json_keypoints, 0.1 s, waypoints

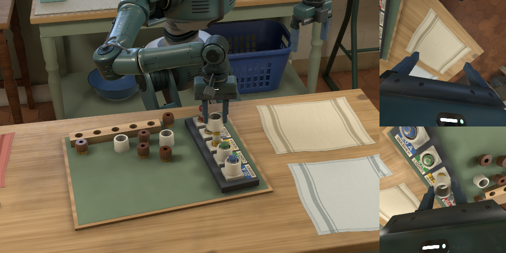R 485 -281 954, 0 1 -100, -58 -82 0, 41. L 475 75 1072, 0 0 -100, 0 100 0, 110. Base. Camera 1545 -1116 1849, -67 48 -56, 59 81 -2
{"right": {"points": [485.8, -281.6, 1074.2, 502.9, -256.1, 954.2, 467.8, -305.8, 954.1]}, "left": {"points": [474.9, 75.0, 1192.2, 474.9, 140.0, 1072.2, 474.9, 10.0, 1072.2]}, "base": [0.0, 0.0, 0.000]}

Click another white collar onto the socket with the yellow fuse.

{"right": {"points": [487.2, -276.9, 1072.8, 501.7, -256.6, 952.7, 472.4, -298.2, 952.9]}, "left": {"points": [474.8, 74.9, 1192.3, 474.8, 139.8, 1072.3, 474.8, 9.8, 1072.4]}, "base": [0.8, 0.2, 0.000]}
